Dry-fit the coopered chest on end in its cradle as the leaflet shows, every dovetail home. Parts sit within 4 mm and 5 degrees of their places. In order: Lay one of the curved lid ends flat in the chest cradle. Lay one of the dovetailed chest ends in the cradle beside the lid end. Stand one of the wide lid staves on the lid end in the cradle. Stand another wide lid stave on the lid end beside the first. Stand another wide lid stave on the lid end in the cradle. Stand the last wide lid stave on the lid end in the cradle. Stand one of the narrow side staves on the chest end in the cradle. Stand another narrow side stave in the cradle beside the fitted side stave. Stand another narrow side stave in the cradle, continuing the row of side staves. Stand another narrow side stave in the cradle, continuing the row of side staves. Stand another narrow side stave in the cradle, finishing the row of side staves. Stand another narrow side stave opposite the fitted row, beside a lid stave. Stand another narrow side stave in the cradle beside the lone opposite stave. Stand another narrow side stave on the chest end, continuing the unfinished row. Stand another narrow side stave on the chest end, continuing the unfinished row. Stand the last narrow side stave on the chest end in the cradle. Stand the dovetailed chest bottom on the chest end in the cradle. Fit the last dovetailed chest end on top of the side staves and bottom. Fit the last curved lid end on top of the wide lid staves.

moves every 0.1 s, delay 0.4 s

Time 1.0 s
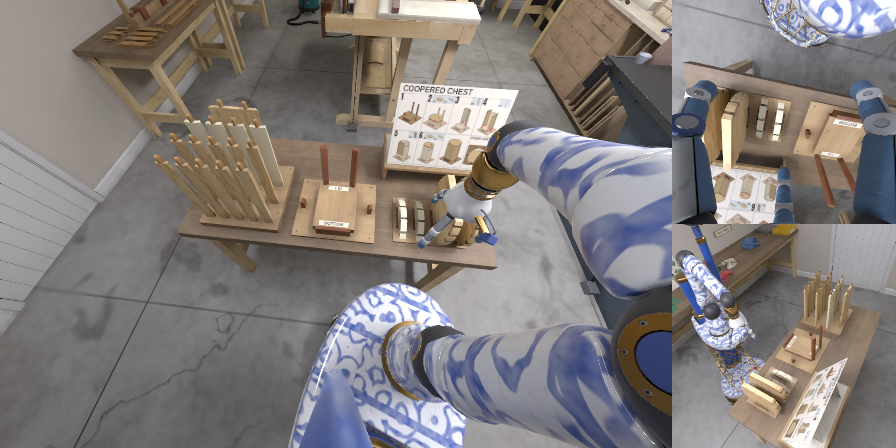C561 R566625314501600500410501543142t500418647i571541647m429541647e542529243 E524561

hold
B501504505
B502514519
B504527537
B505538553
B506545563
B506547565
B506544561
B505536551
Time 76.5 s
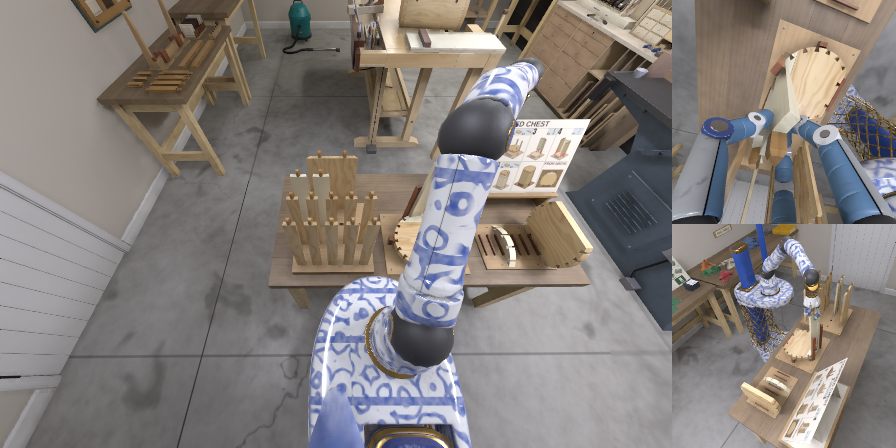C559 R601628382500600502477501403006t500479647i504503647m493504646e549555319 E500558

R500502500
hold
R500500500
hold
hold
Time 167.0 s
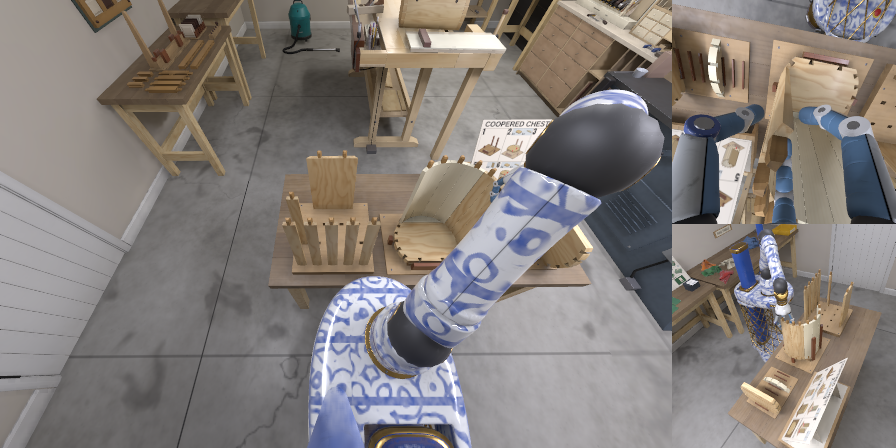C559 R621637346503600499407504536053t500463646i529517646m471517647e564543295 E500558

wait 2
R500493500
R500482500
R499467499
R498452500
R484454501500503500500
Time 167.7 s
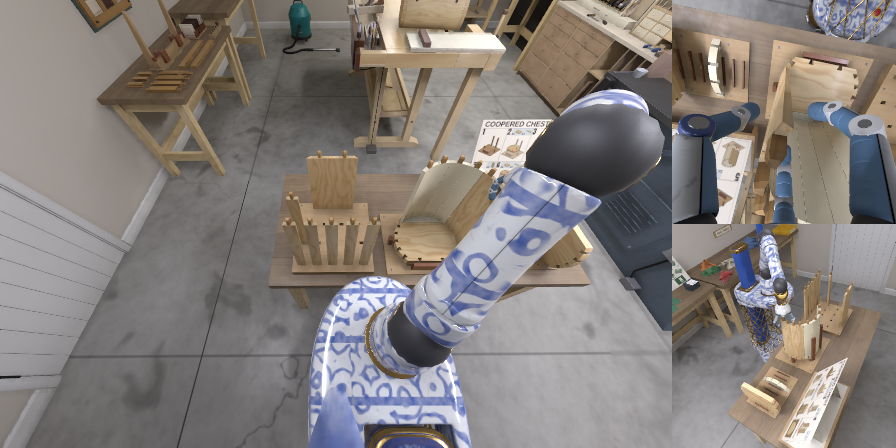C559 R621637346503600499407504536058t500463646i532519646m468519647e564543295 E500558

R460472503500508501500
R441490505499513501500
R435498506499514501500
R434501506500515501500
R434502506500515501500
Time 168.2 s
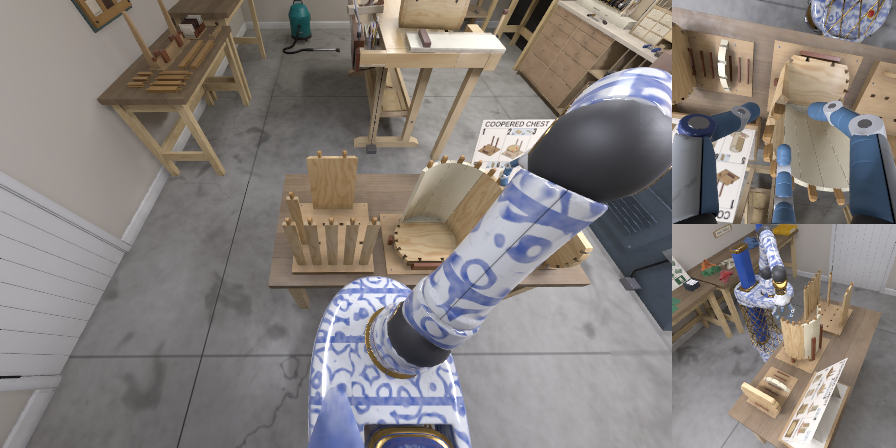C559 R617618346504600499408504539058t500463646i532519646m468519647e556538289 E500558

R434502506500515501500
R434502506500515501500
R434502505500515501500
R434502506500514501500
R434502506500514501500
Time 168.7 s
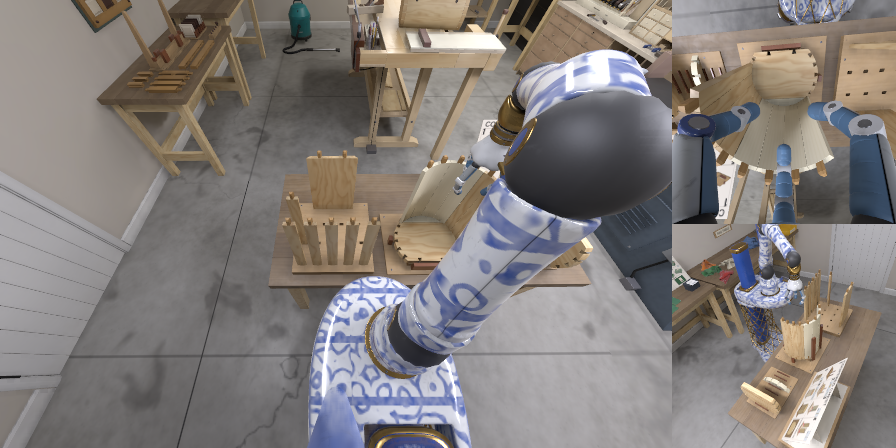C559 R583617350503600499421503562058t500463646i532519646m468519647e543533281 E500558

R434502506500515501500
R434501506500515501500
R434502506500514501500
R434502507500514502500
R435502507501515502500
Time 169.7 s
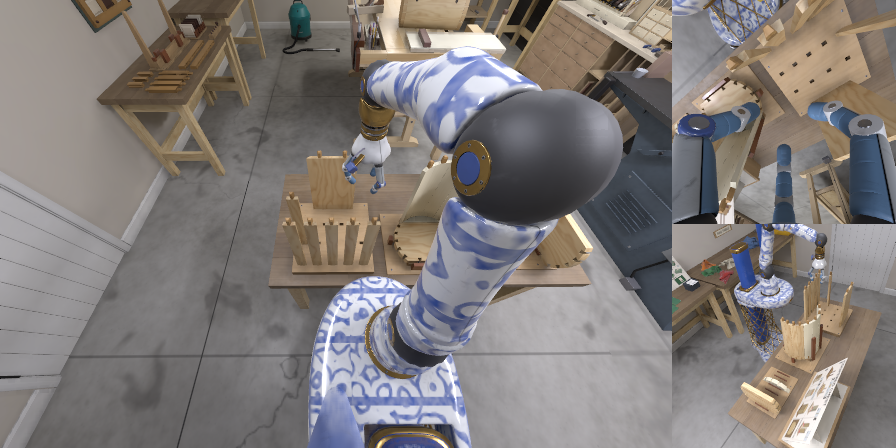C559 R514619358502600499464501593058t500463646i532519646m468519647e531533283 E500558

R439511506501514501500
R448514506501512501500
R462512505501509501500
R478508503501505501500
R491504502
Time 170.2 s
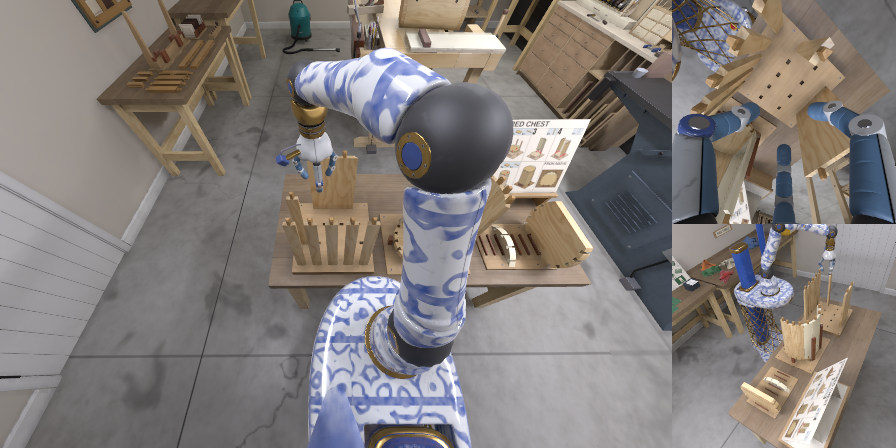C559 R476622362502600500493501600058t500463646i532519646m468519647e519539296 E500558

R498501501500500501500
hold
hold
R501511500t500504500i496498500m505497499
R501523500
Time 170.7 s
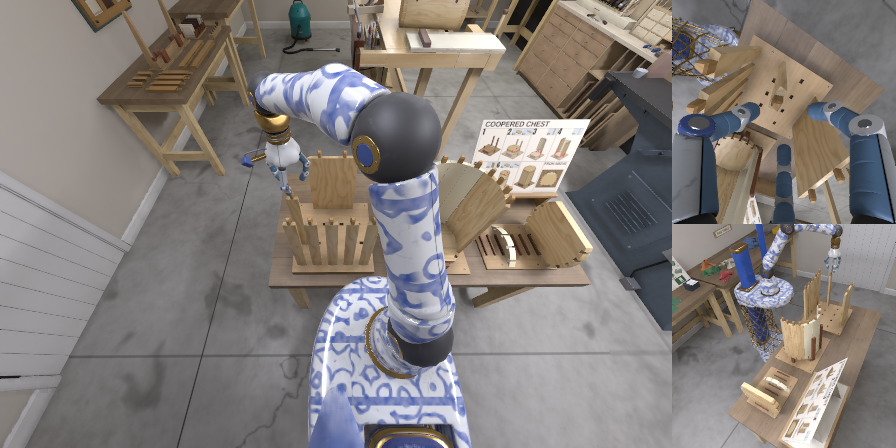C559 R465626364501600500501500600058t500463646i532519646m468519647e514543301 E500558

R500533500500501501500t500504500i496498500
R500536500t500504500i496498500m504498500
R501533500t500504500i496498500m504498500
R500527500t500504500i496498500
R500516499t500504500i496498500m504498500
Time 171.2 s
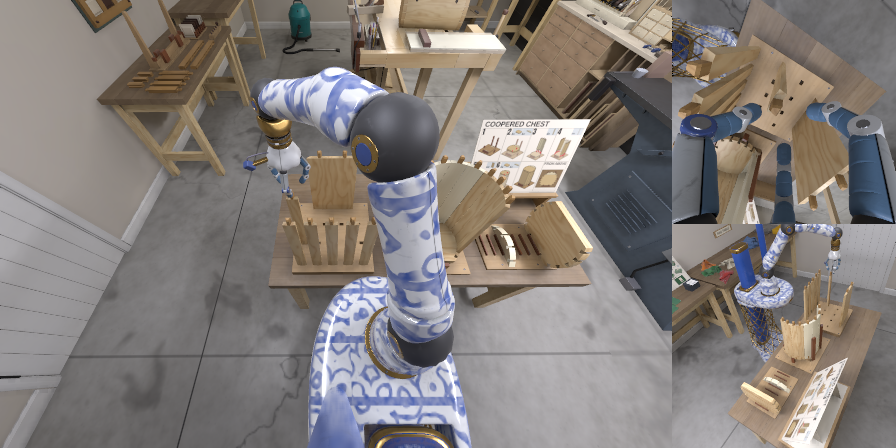C559 R465632364500600500501500600051t500466646i529517646m471517646e513545303 E500558

Rt500504500i496498500m504498500
Rt500504500i496497500m504498500
Rt500504500i496497500m504498500
Rt500504500i496497500m504498500
Rt500504500i496498500m503498500
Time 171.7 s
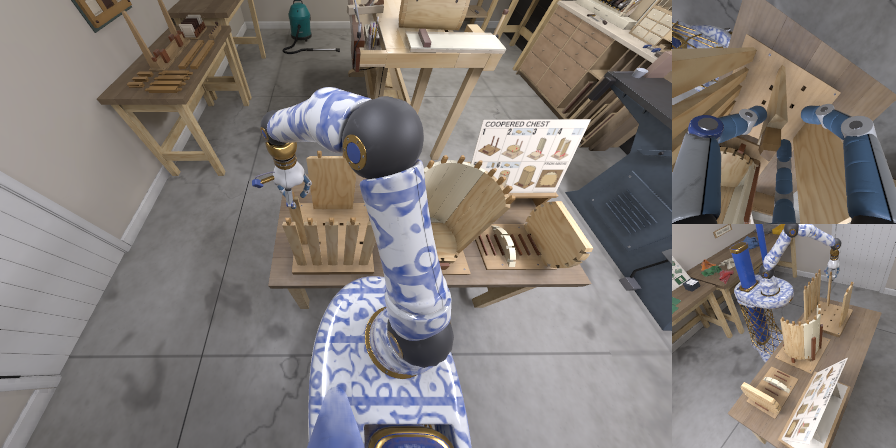C559 R465646364500600500502500600040t500472646i524514646m476514646e511547306 E500558

Rt500504500i496498500m504497500
Rt500504500i496498500
Rt500504500i496498500m504498500
Rt500499500i496498500m504498500
Rt500499500i496498500m504498500
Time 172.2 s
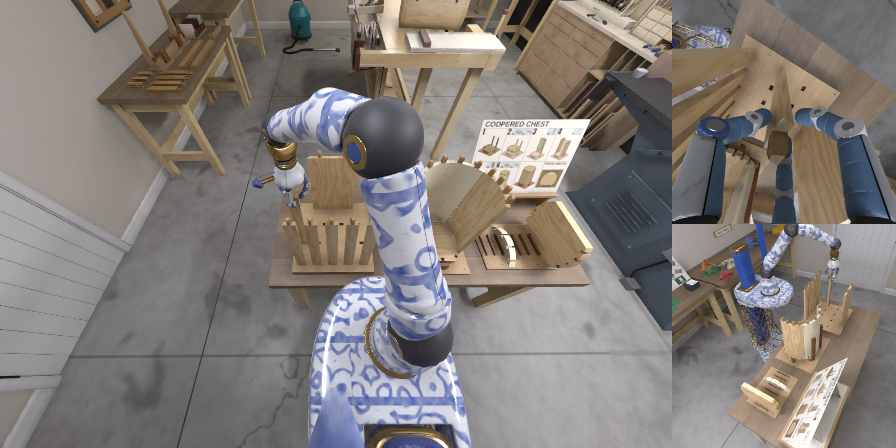C559 R465645364499600500502500600027t500478646i519511646m482511646e511547306 E500558

Ri496497500m504497500
Ri496497500m504497500
Ri496497500m504497500
Ri495497500m504497500
Ri495497500m505497500
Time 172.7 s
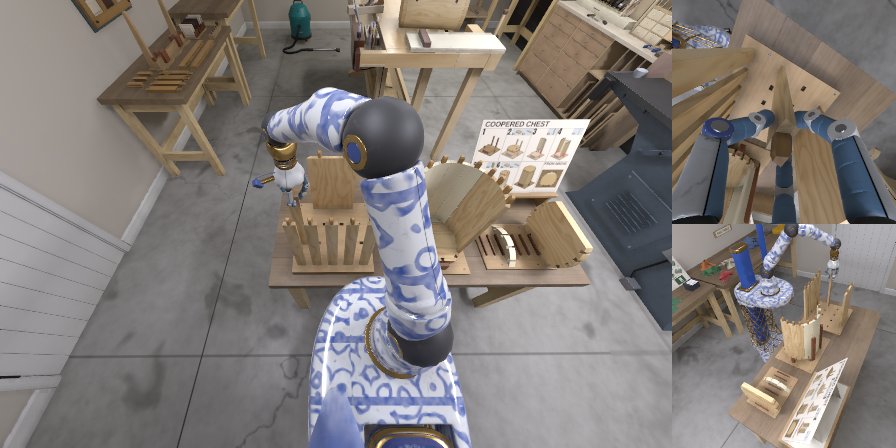C559 R465645364499600500502500600019t500479647i513508647m487508647e511547306 E500558

Ri495497500m505497500
Ri495497499m505497499
Rt500505498i495496496m505496496
R500499500t500511495i488492491m512492491
R500496500t500517492i481489485m519489485
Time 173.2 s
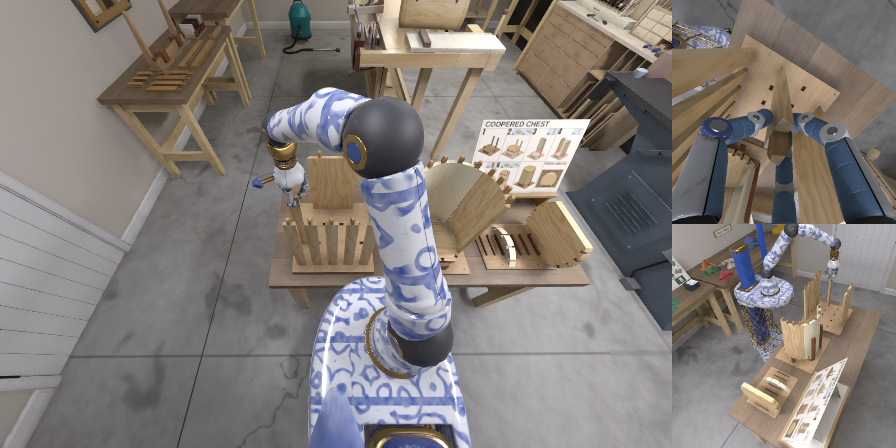C559 R465645364499600500502500600011t500478647i508505647m492505647e511547306 E500558

R500491500t500517492i481489485
R500487500i481489486
R500485500
R500483500
R500483500
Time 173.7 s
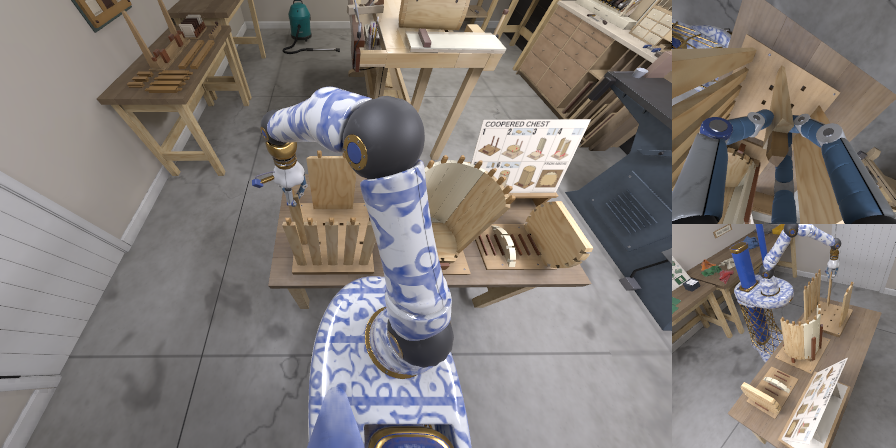C559 R465644364499600500502500600006t500480646i505503646m494504646e512546305 E500558

R500484500
R500486500m518489487
R501490500
R501493500
hold
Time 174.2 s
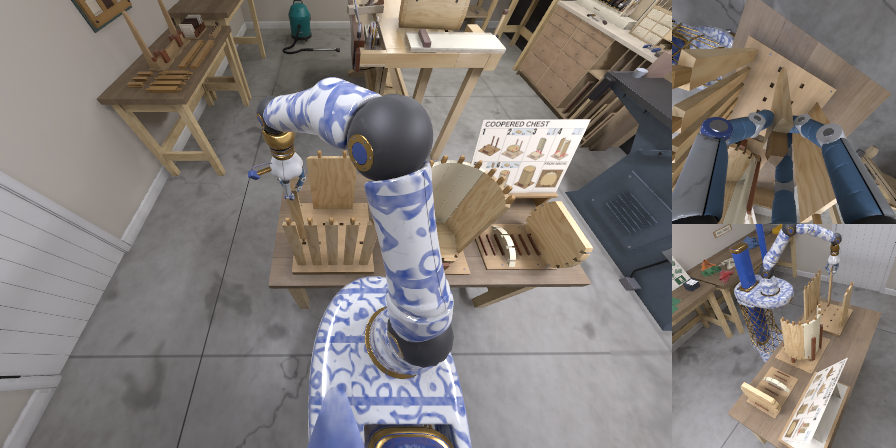C559 R465635364499600500502500600006t500480646i505503646m494504646e513545303 E500558

hold
hold
R503499500500499500500
R508499500500498500500
R517498499500497500500
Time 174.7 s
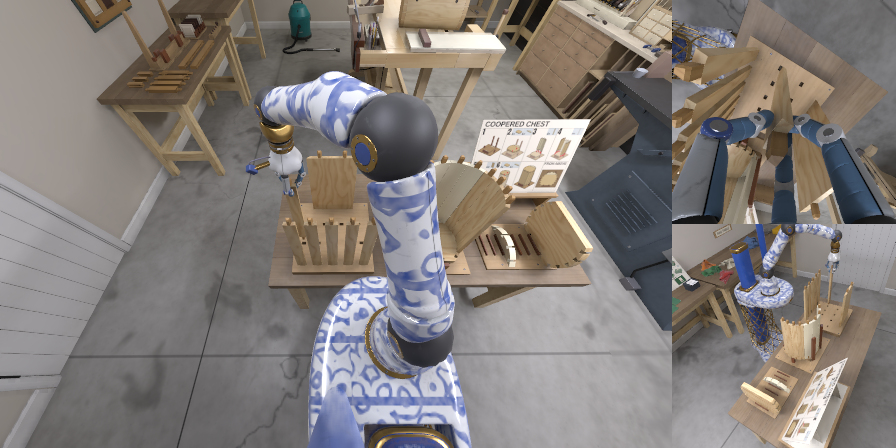C559 R465632364499600500502500600006t500480646i505503646m494504646e513544302 E500558

R525497499500495500500
R535496500500493500500
R544496500500490500500
R553495500500489500500
R558494499500488499500
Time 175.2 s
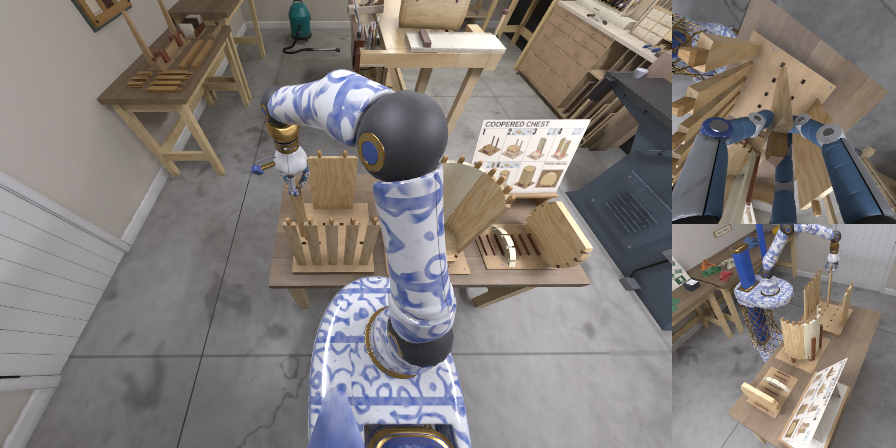C559 R472632363499600500497500600006t500480646i505503646m494504646e517542300 E500558

R561494499499487499500
R562494499499487500500
R562494500500487500500
R562494500500486499500
R562495500500486499500
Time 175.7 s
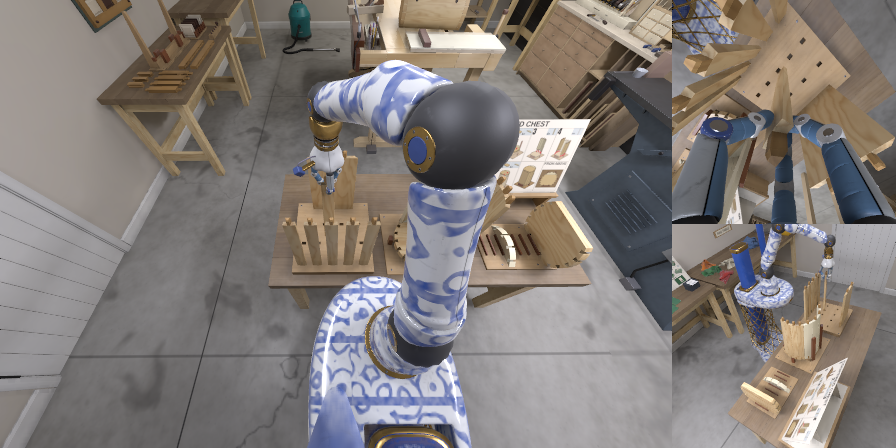C559 R499629363499600500477500597006t500480646i505503646m494504646e528536292 E500558

R562495500500486499500
R562496499500487499500
R562496499500487499500
R562497497500487499500
R562499494500488499500
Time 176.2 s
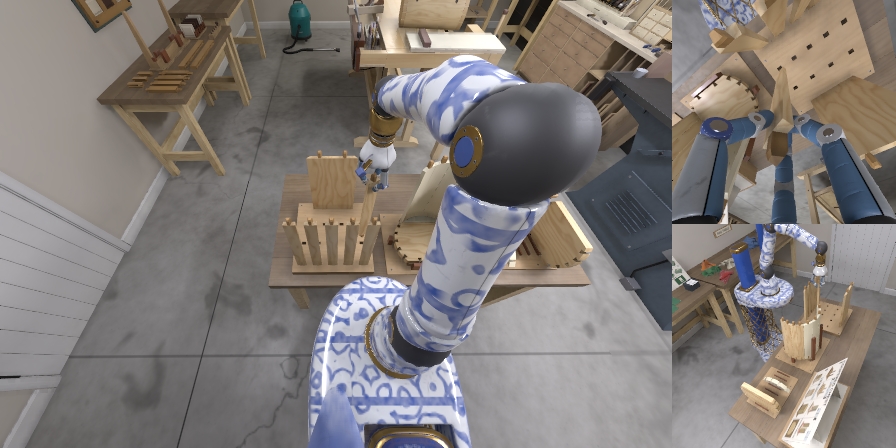C559 R532626362499600500454500589006t500480646i505503646m494504646e536534286 E500558

R561499490500489499500
R560499487500490499500
R559500482500491499500
R558500478500492500500
R556499476500493500500
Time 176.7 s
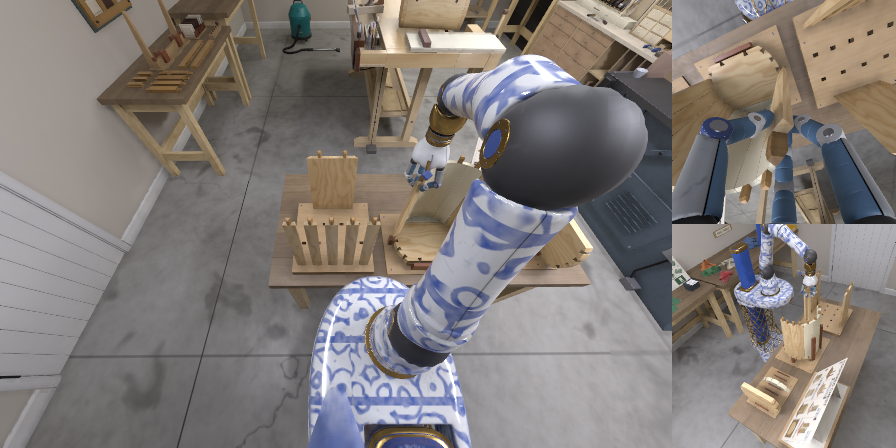C559 R565625358500600500435500576006t500480646i505503646m494504646e543534285 E500558

R554499476500493499500
R551500478500494499500
R547500481500496499500
R540499484500497499500
R532499487500498499500
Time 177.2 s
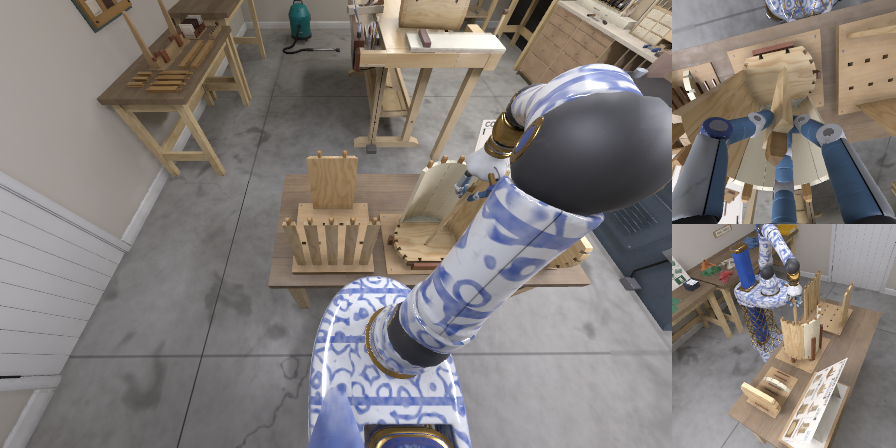C559 R598625345499600499424500565006t500480646i505503646m494504646e550535284 E500558

R523500490
R516502493500499499500
R510503495
R506503496
R503503498
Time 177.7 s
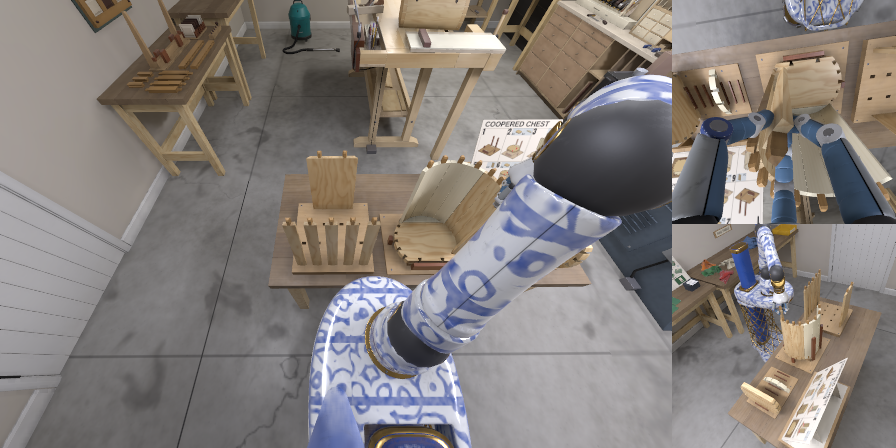C559 R614625338500600499421500562006t500480646i505503646m494504646e557537285 E500558

R501503499
R500503500
hold
hold
R500500500
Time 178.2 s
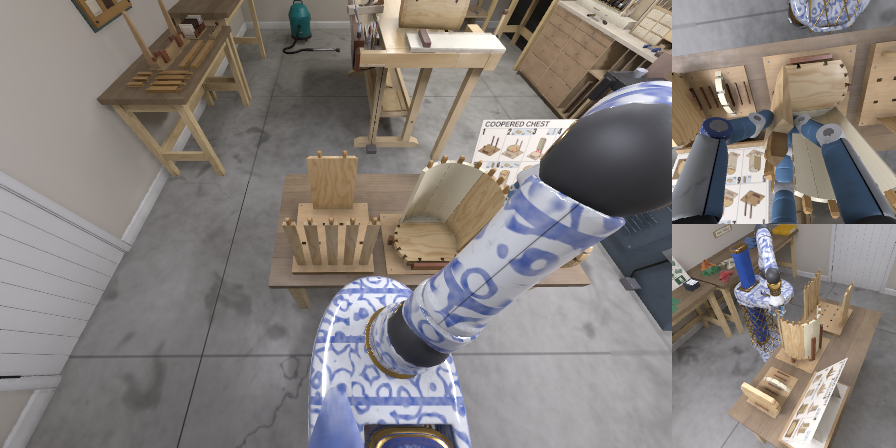C559 R618627336500600499421501561006t500480646i505503646m494504646e559538286 E500558

hold
hold
hold
R499500501
R499501502
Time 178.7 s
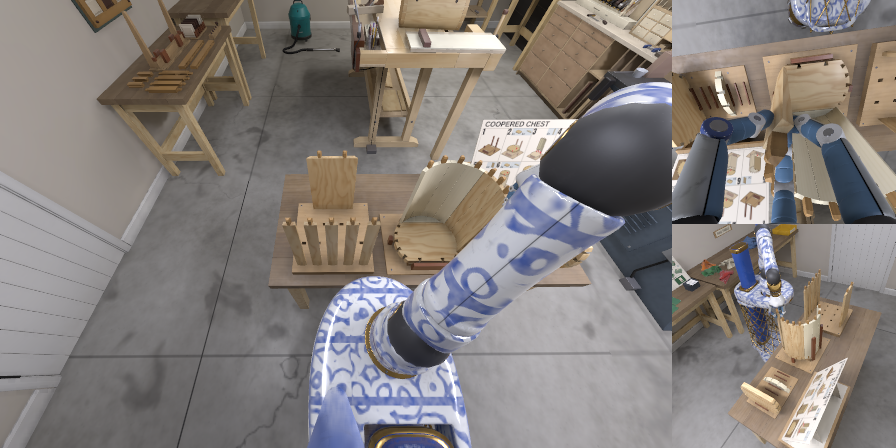C559 R618628336500600499421501561006t500480646i505503646m494504646e559538286 E500558

R499502503
R499502503
R499501502
R500501501
R500502500
hold
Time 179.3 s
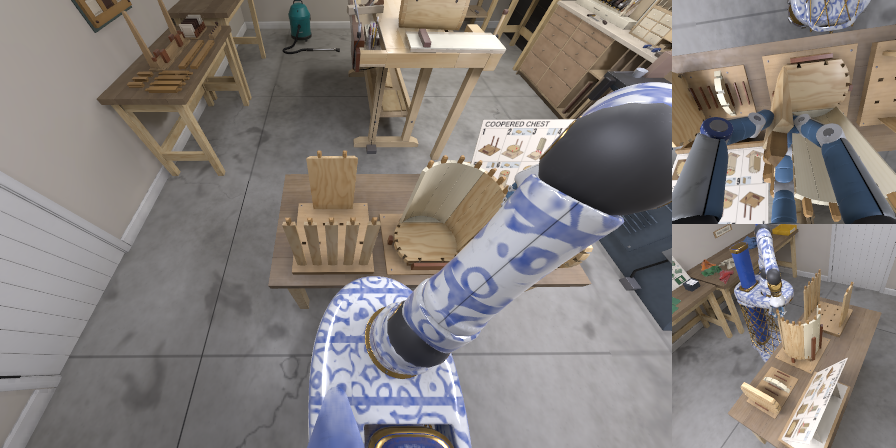C559 R617628337500600499421501561006t500480646i505503646m494504646e559538286 E500558

hold
hold
R500500501
hold
R500501501
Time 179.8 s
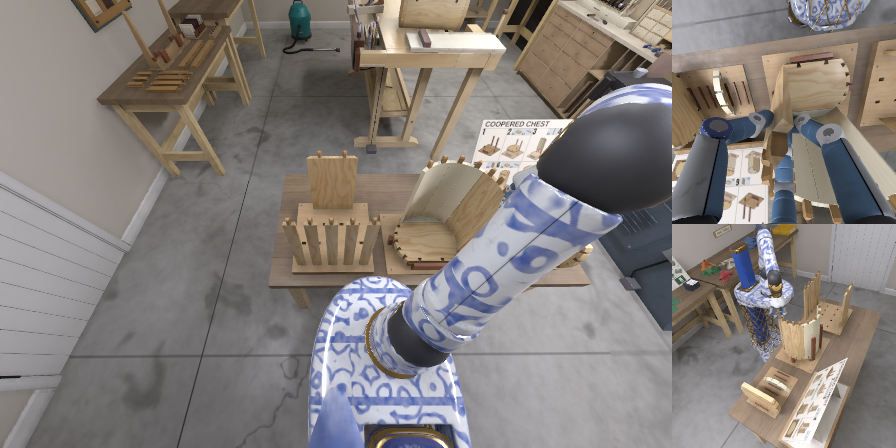C559 R617629337500600499421501561006t500480646i505503646m494504646e559538287 E500558

R500501501
R500502501
R500502500
R500503500
R500505500
R500507500
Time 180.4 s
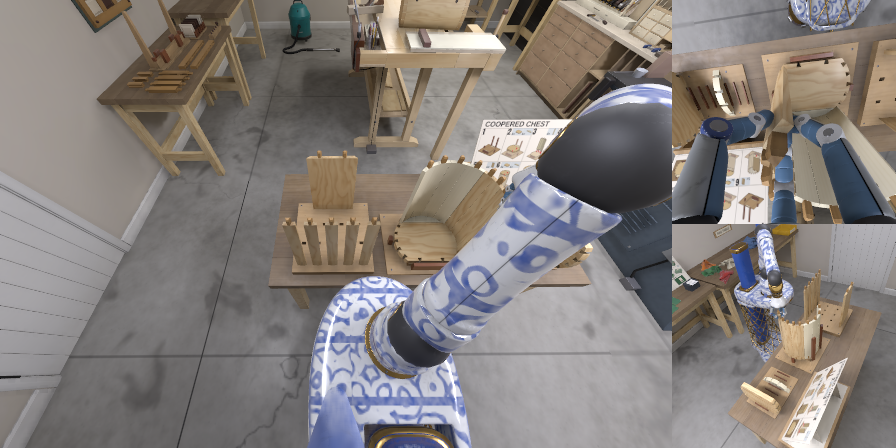C559 R617630338500600499421501561006t500480646i505503646m494504646e560538287 E500558

R499508500
R499509500
R499510501
R499509501
R499507501
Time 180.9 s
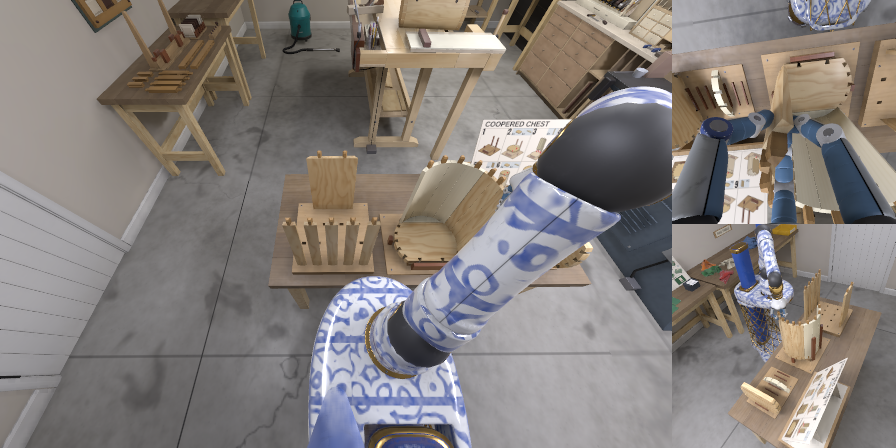C559 R617633338500600499421501561006t500480646i505503646m494504646e560539288 E500558

R500504500
R500502500
hold
hold
Rt500513494i485491489m514491489
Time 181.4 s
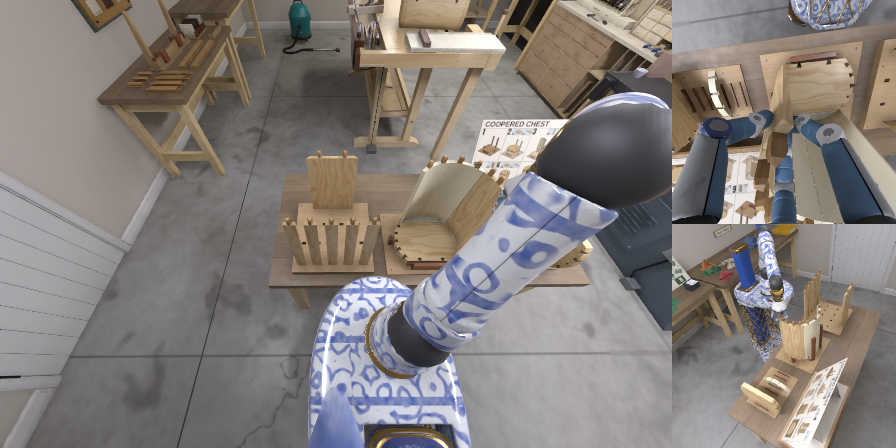C559 R617637338500600499421501561006t500480646i505503646m494504646e561540289 E500558

Rt500501498i501501497m499500497
Rt500488501i520511501m480511501
Rt500484501i525514501m474515501
Rt500483501i526514502m475514502
Rt500491501i515508501m486508501
Rt500497500
Rt500501500i502501500
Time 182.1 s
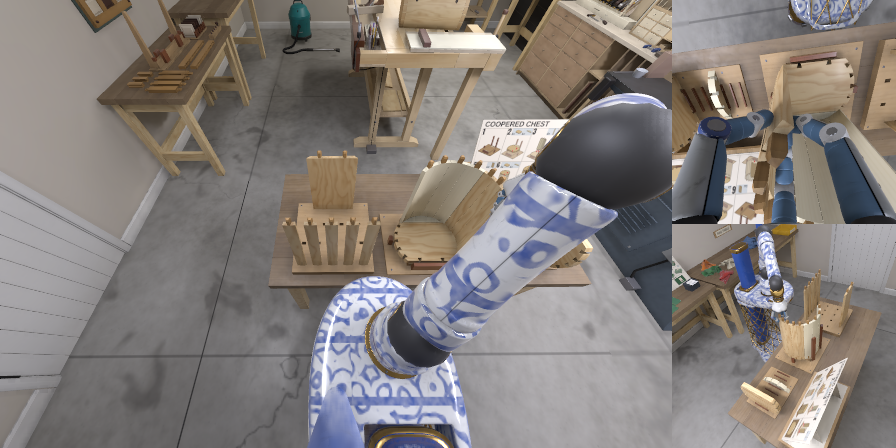C559 R617637338500600499421501561031t500471646i518510646m481511646e561540289 E500558

R500499500
hold
hold
R500499500
R500493500
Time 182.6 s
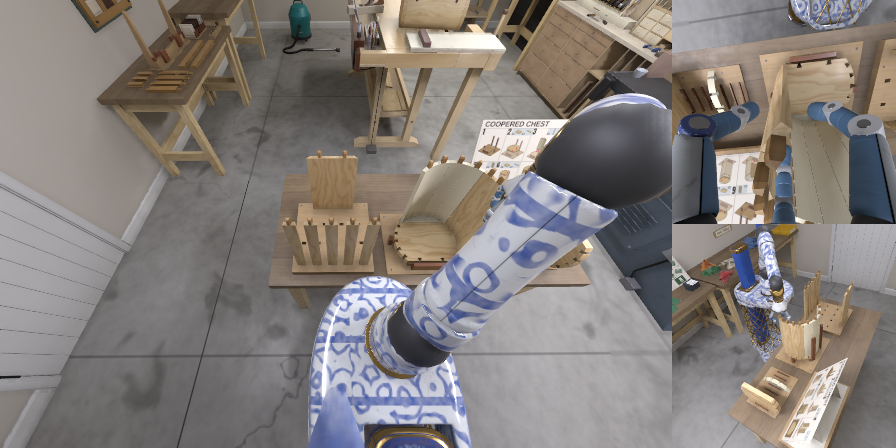C559 R617637338500600499421501561058t500463647i532518647m468519647e561540289 E500558

R500482500
R499466500
R497451499500501501500
R482454499500505501500
R457475499500513500500
R438493499500518500500
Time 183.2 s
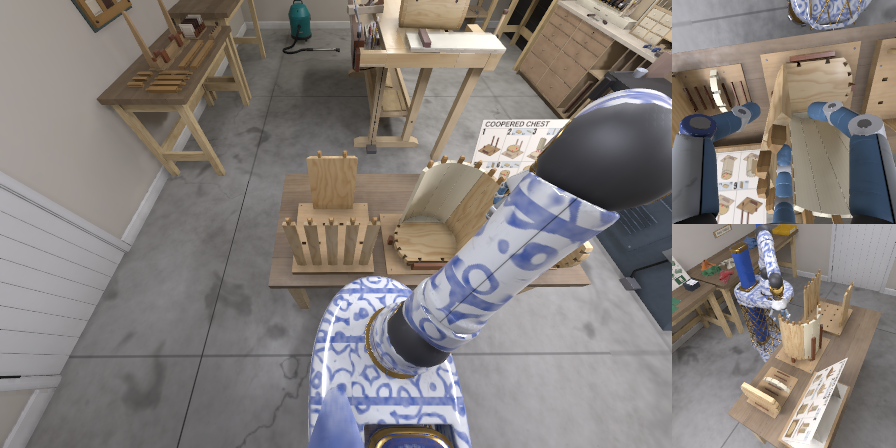C559 R617627338501600500421501561058t500463647i532518647m468519647e559538287 E500558

R432500499499519501500
R433503499499520501500
R433504499499520501500
R432503499500520501500
R432503499500520501500
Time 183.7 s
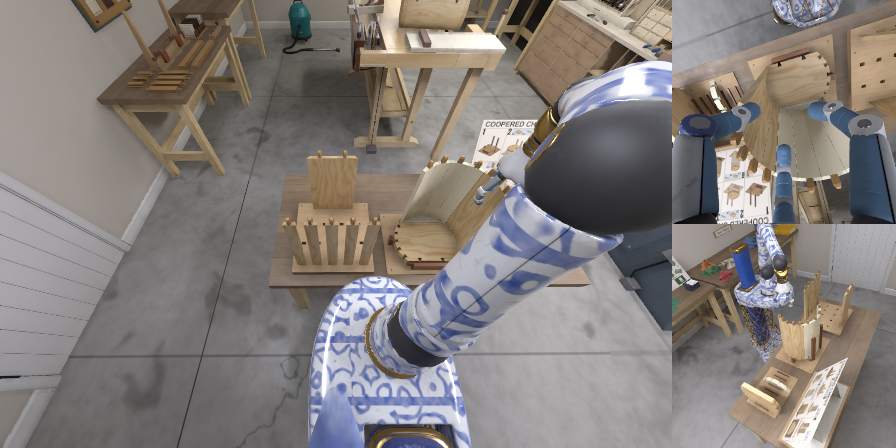C559 R594617339501600500437500577058t500463647i532518647m468519647e546532276 E500558

R432504499500520501500
R432504499499520501500
R434507499499519501500
R437512499500519501500
R446514499500516501500
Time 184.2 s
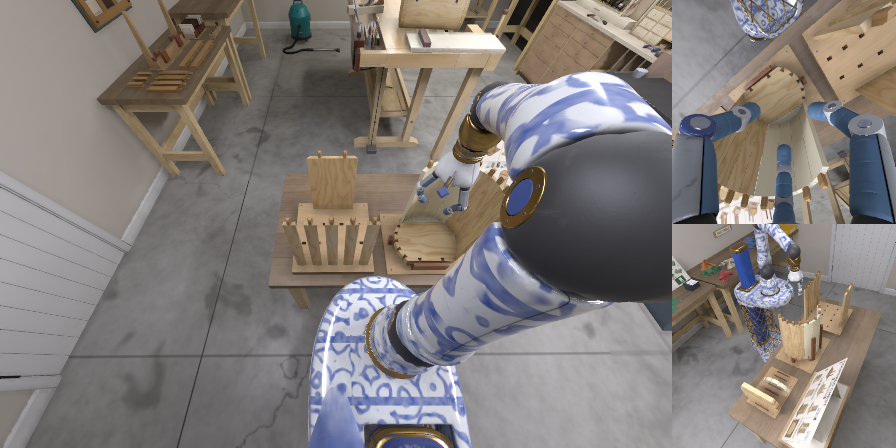C559 R559619339501600500469500595058t500463647i532518647m468519647e535530265 E500558

R460513499500512501500
R476509500500508501500
R490504500
R498501500
hold
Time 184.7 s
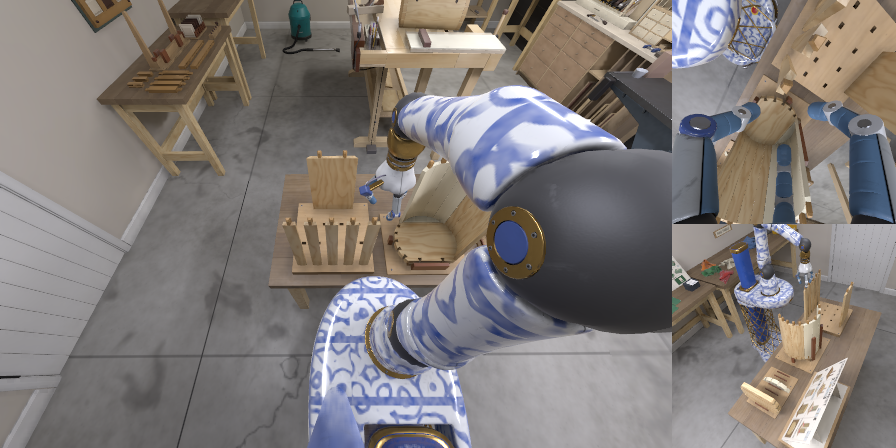C559 R529624339502600500498500600058t500463647i532518647m468519647e532530263 E500558

hold
R500511501500500501500t500505500i496498500m505497500
R500524500
R501533500t500505500i496498500
R501536500t500505500i496498500m505497500
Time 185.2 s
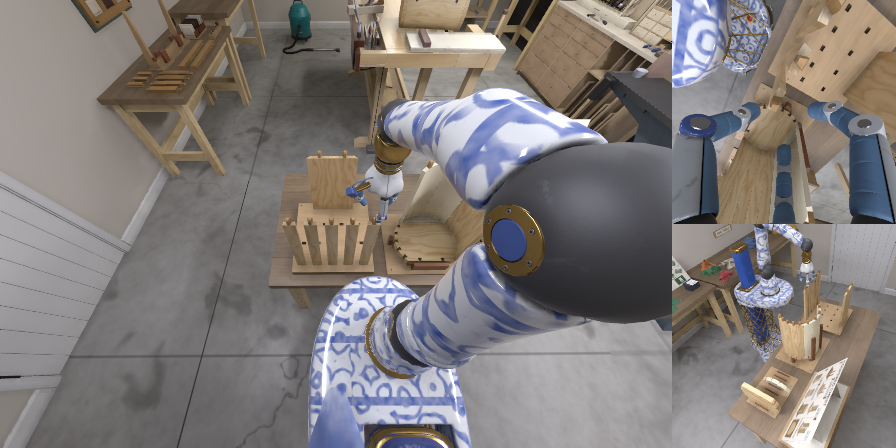C559 R527625339501600500502500600058t500463647i532518647m468519647e532530264 E500558

R501534500t500505500i496497500m505497500
R500527500t500505500i496497500
R500515500t500505500i496497500m505497500
Rt500505500i496498500m505497500
Rt500505500i495498500m505497500
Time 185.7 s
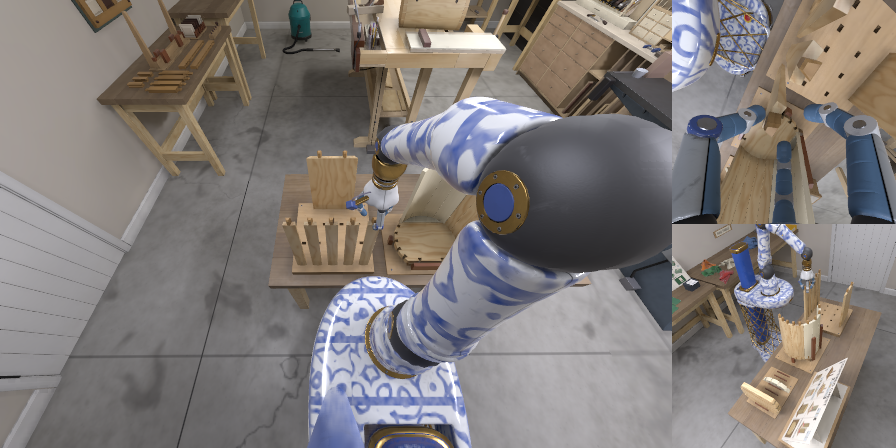C559 R527643339500600500502500600042t500472647i526515647m475514647e534531273 E500558

R500499500500500501500t500505500i495498500m505497500
R500500500t500505500i496498500m505497500
Rt500505500i496497500m505497500
Rt500500499i496497500m505497500
Rt500498500i496497500m505497500
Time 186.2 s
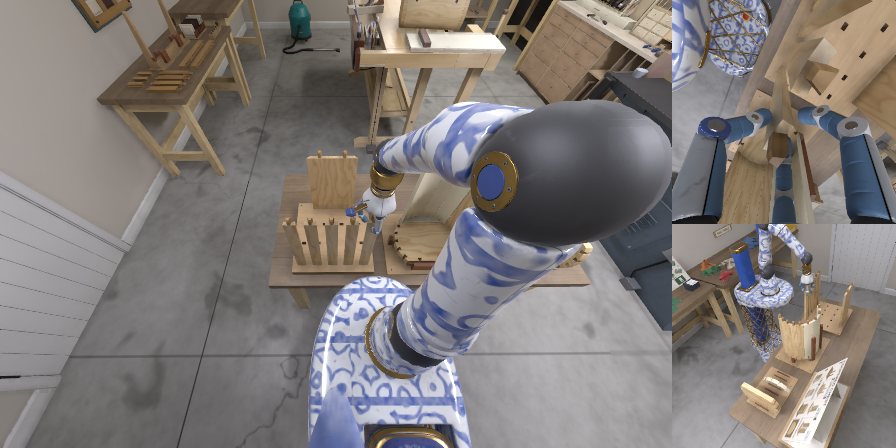C559 R527645339499600500501500600028t500479647i520512647m482511647e535531276 E500558

Ri495498500m505497500
Ri495498500m505497499
Ri495498500m506496499
Ri495497500
Ri495497500m505497500
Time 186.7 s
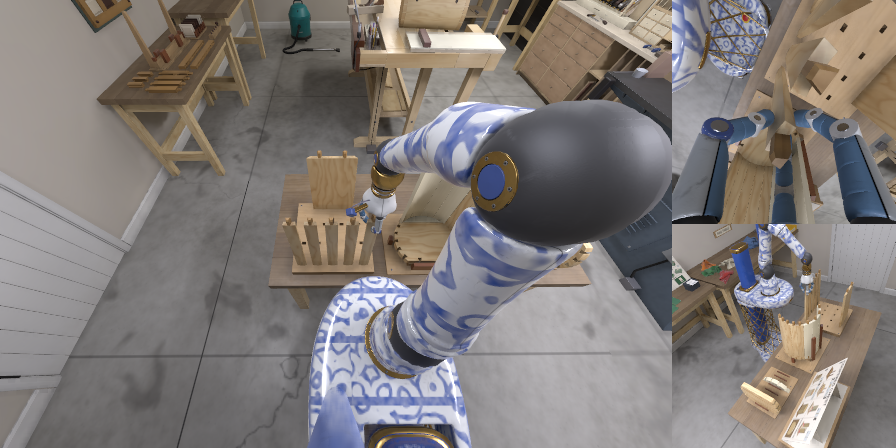C559 R527645339499600500501500600019t500479647i515508647m488507647e535531276 E500558

Ri495497500m505497500
Ri495497499
Rt500502499m502498499
Rt500508497i492495495m509494494
Rt500514494i485491489m516490488
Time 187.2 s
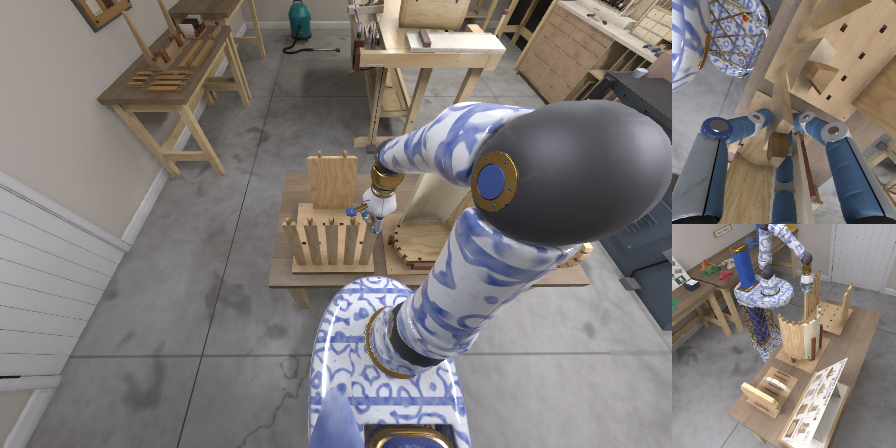C559 R527645339499600500501500600011t500478647i509505647m493505648e535531276 E500558

Rt500518491i480488484m521487483
R501499500i481489486
R500495500t500517492
R500491500m520488485
R500487500
R500485500
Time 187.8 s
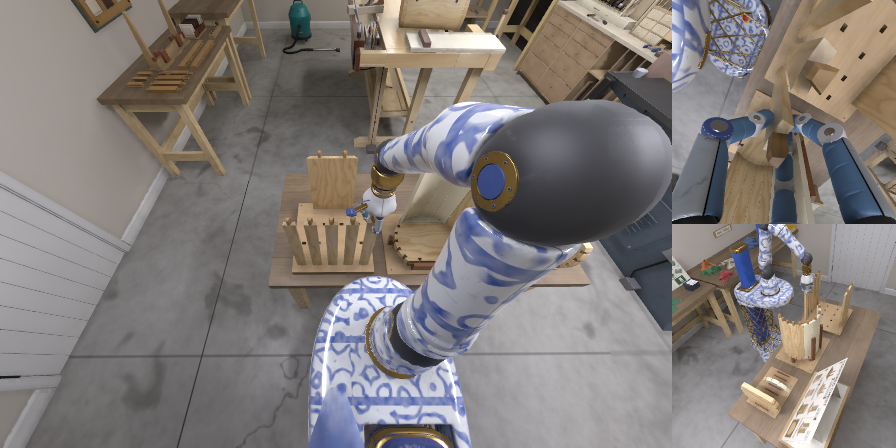C559 R527645339499600500501500600006t500480646i506503646m495503647e535531276 E500558

R500484500
R500483500
R500484500
R500486500
R500490500
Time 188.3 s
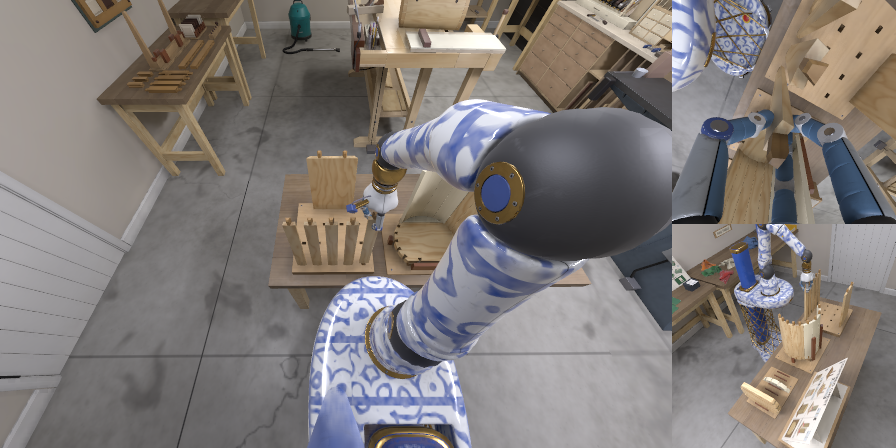C559 R527640339499600500501500600006t500480646i506503646m496503646e534531271 E500558

R500493500
hold
hold
hold
hold
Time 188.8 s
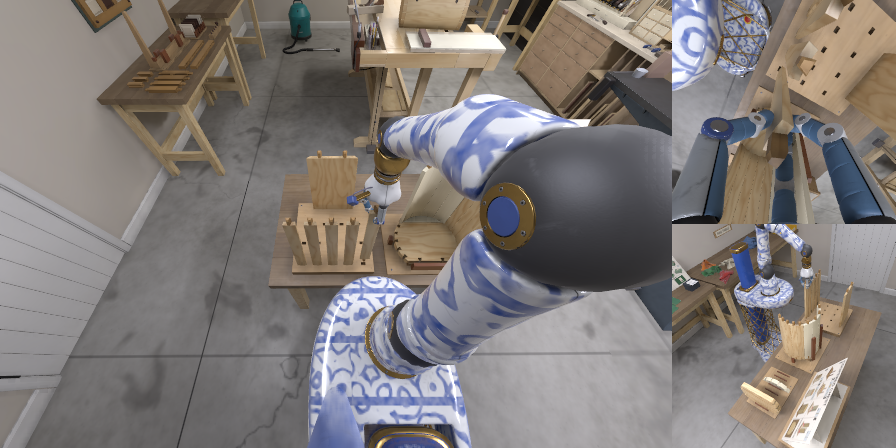C559 R527633339499600500501500600006t500480646i506503646m496503646e533530268 E500558

R501499501500502500500
R503499503500506500500
R506499507500511500500
R509498511500516500500
R513497515500524499500
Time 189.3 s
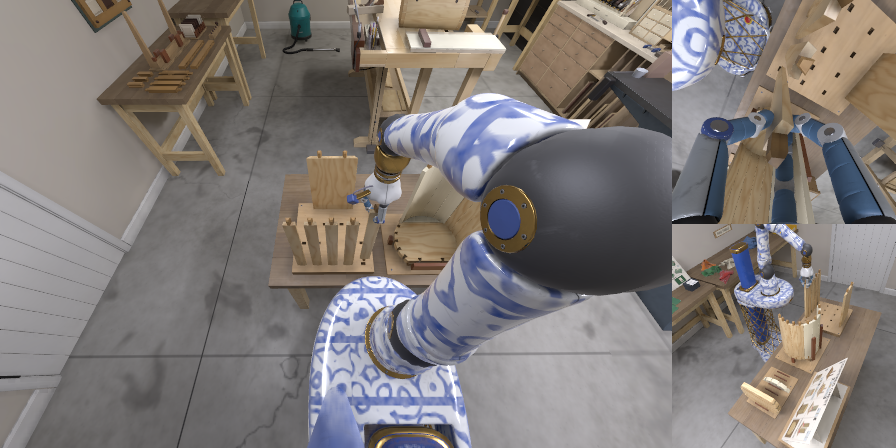C559 R527632339499600500503500600006t500480646i506503646m496503646e533530268 E500558

R516496518501530499500
R519495522501535500500
R521494524501539500500
R522495525501542499500
R523495525501543499500
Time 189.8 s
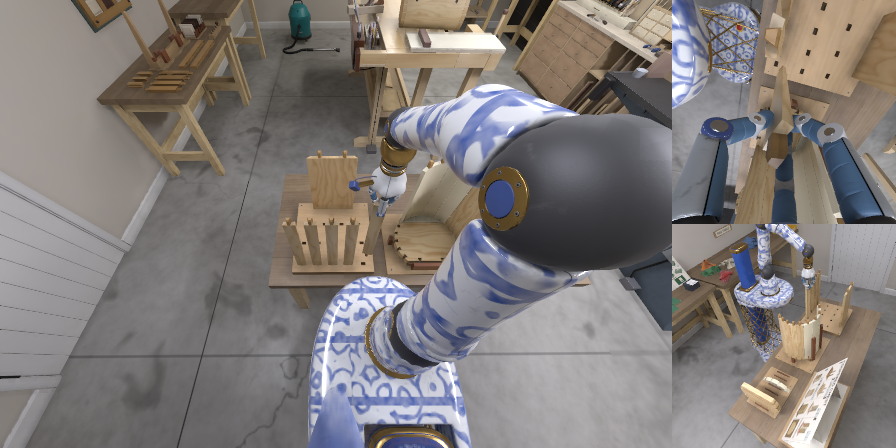C559 R533631345500600500537500593006t500480646i506503646m496503646e535531272 E500558

R522494525501543500500
R521494524501543500500
R521495523501543499500
R521495522501543499500
R522495520501540500500
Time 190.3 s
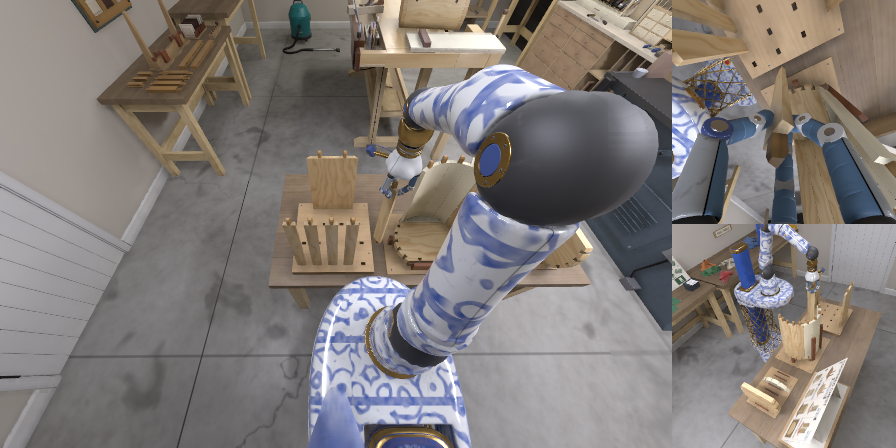C559 R544628358501600501591499542006t500480646i506503646m496503646e538533283 E500558

R523495518502536500500e508506514
R523496513501530499500
R523497508501524499500
R520499504501516499500
R517500500501510500500
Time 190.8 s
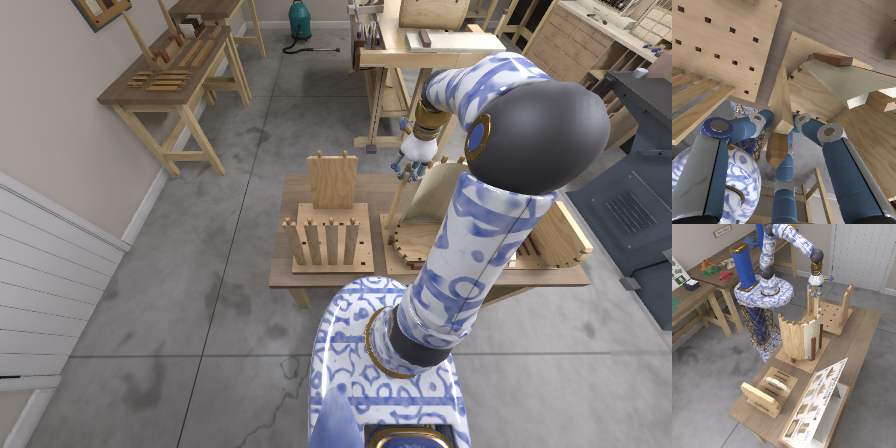C559 R556626369502600502595498470006t500480646i506503646m496503646e542536292 E500558

R512502498
R507503497
R504503498
R502503499
hold
